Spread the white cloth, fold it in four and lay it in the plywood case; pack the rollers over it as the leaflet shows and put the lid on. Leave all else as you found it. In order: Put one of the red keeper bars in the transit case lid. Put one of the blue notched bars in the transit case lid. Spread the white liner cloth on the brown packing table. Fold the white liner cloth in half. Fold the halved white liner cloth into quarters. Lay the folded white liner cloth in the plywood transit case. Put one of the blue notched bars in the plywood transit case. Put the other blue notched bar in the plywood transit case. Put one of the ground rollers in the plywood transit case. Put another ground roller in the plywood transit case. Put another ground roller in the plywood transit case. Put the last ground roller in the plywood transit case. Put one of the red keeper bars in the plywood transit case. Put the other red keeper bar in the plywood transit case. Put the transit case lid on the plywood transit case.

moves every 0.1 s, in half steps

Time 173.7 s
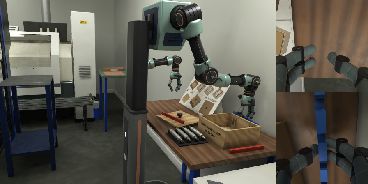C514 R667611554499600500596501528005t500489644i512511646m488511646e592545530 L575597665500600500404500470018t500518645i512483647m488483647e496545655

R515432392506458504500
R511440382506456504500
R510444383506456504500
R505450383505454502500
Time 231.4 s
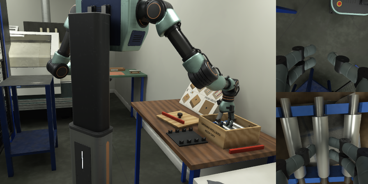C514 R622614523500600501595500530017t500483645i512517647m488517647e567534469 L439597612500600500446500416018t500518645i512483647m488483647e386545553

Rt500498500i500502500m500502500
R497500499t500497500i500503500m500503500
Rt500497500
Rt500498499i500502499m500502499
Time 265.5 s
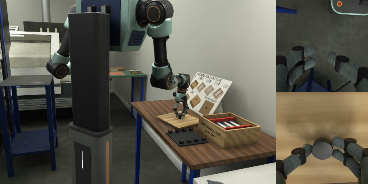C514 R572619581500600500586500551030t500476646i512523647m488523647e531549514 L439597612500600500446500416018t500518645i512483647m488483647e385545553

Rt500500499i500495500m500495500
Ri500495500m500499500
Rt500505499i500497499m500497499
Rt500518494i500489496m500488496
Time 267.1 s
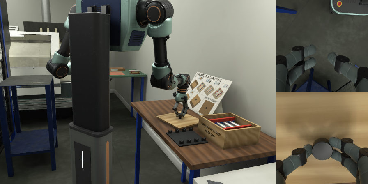C514 R572619581500600500586500551025t500478645i512519646m488520646e531549513 L439597612500600500446500416018t500518645i512483647m488483647e385545553

R499464498500498500500
R503430497499494498500
R517400494493478494500t500526488i500480492m500478491
R533384485486462490500t500529486i500478491m500476490
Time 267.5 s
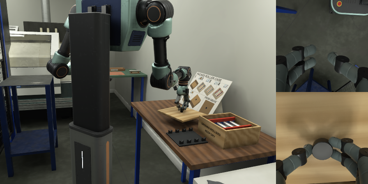C514 R575604580503600497580499561024t500478645i512518646m488520646e530549513 L439597612500600500446500416018t500518645i512483647m488483647e385545553

R556392466485450489500t500532483i500476489m500473488
R571414444488444492500t500532484
R582440422494442496500
R588458409499444503500
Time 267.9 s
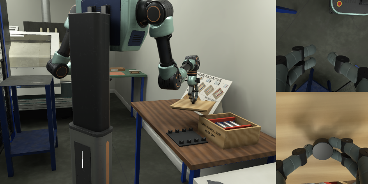C514 R590588567510599494549500587024t500479645i512518646m488520646e540549508 L439597612500600500446500416018t500518645i512483647m488483647e385545553

R587472401503446507500
R589478400504446509500
R587486401502446512500
R583490403500446513500
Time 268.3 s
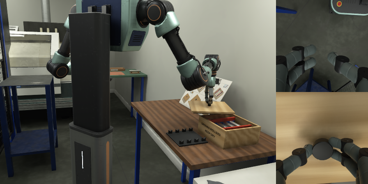C514 R609585547504600499511501599024t500479645i512518646m488520646e563541483 L439597612500600500446500416018t500518645i512483647m488483647e385545553

R583496403502446510500
R578502407502450506500
R568506415501456504500
R555508430501464502500
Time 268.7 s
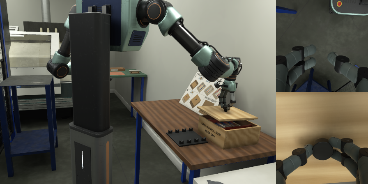C514 R625587528499600500476500597024t500479645i512518646m488520646e576525466 L439597612500600500446500416018t500518645i512483647m488483647e385545553

R529504459500478500500
R508498486
hold
hold
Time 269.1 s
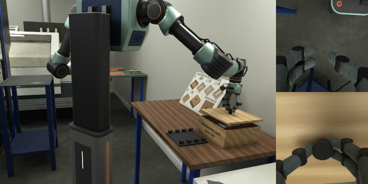C514 R628588524499600500470500595024t500479645i512518646m488520646e578522463 L439597612500600500446500416018t500518645i512483647m488483647e385545553

hold
hold
R494494500
R492494501
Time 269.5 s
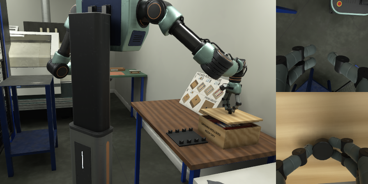C514 R627588525499600500470500595024t500479645i512518646m488520646e578522463 L439597612500600500446500416018t500518645i512483647m488483647e385545553

hold
hold
hold
R497504497498500501500
R497512493497502503500
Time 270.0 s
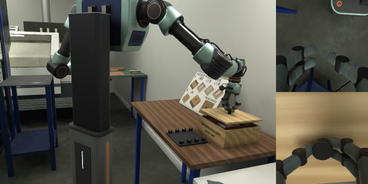C514 R627589525499600500470500595024t500479645i512518646m488520646e577523463 L439597612500600500446500416018t500518645i512483647m488483647e386545553

R496514495497502503500
R496512500497500503500
R496504501
R496498501
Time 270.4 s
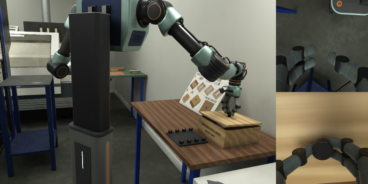C514 R627593524496600497470501596024t500479645i512518646m488520646e576526466 L439597612500600500446500416018t500518645i512483647m488483647e386545553

R497494503
R495494504
R496498501504500499500
R497500499506500500500
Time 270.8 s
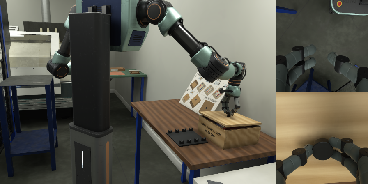C514 R627593525497600498470501596024t500479645i512518646m488520646e576526467 L439597612500600500446500416018t500518645i512483647m488483647e385545553

R501498497
R506496498
R504498500501500497500
R497500499502500495500
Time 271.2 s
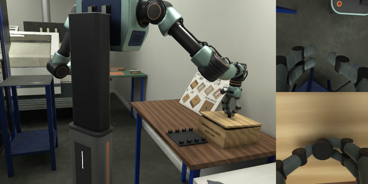C514 R628594525497600500471499596024t500479645i512518646m488520646e576526466 L439597612500600500446500416018t500518645i512483647m488483647e385545553

R497504497504500492500
R495506498504500492500
R495506498
R495504498
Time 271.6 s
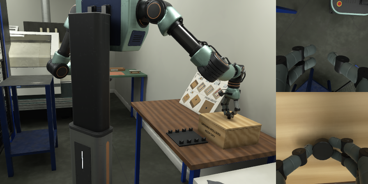C514 R627596524501600502471498596024t500479645i512518646m488520646e575526463 L439597612500600500446500416018t500518645i512483647m488483647e386545553

R496500500499500498500
hold
hold
R497502499t500524490i500482493m500479492
Rt500509497i500494498m500493498
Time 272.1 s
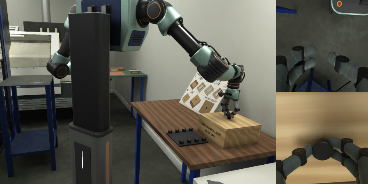C514 R627596524502600502471499596024t500478645i512518646m488520646e575526464 L439597612500600500446500416018t500518645i512483647m488483647e386545553

Rt500499500i500501500m500501500
Rt500498500i500502500m500502500
Rt500497500i500503500m500503500
Rt500497500i500504500m500504500
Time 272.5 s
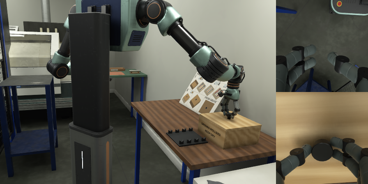C514 R627597524502600502471499596031t500475645i512521646m488523647e574526464 L439597612500600500446500416018t500518645i512483647m488483647e386545553

Rt500495500i500507500m500505500
Rt500497500
hold
hold
hold
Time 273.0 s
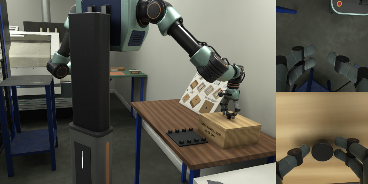C514 R627597524502600502471499596039t500471645i512528646m488528647e574526464 L439597612500600500446500416018t500518645i512483647m488483647e386545553

hold
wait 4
R497468499t500491501i500509501m500509500
R494436496499500503500t500490501i500510501m500510500
R472420483491500516500
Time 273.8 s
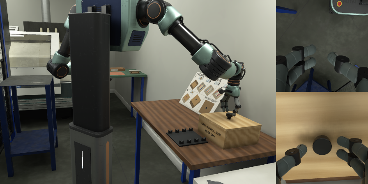C514 R627590524501600502470499596052t500465646i512534647m488534647e577522461 L439597612500600500446500416018t500518645i512483647m488483647e386545553

R449418472483500530500t500496500i500504500
R441424469482500532500m500502500
R446442471485500527500
R465468481490500519500
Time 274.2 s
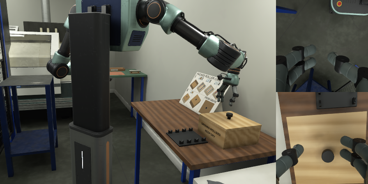C514 R617577519484598492470503595059t500461646i512538647m488537647e582513458 L439597612500600500446500416018t500518645i512483647m488483647e386545553

R486486492
hold
hold
hold
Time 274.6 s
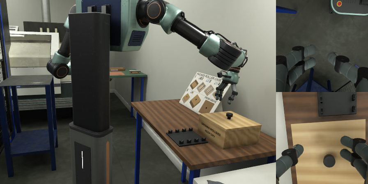C514 R614574517478597489470504595060t500461646i512538647m488538647e582513458 L439597612500600500446500416018t500518645i512483647m488483647e386545553

hold
hold
hold
hold
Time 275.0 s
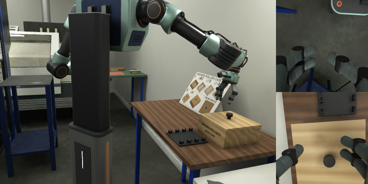C514 R614574517478597489470504595060t500461646i512538647m488538647e582513458 L439597612500600500446500416018t500518645i512483647m488483647e386545553

hold
hold
hold
hold
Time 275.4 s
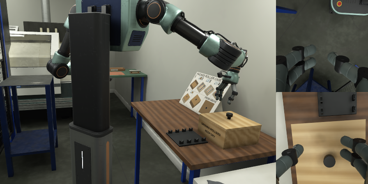C514 R614574517478597489470504595060t500461646i512538647m488538647e582513458 L439597612500600500446500416018t500518645i512483647m488483647e386545553

done
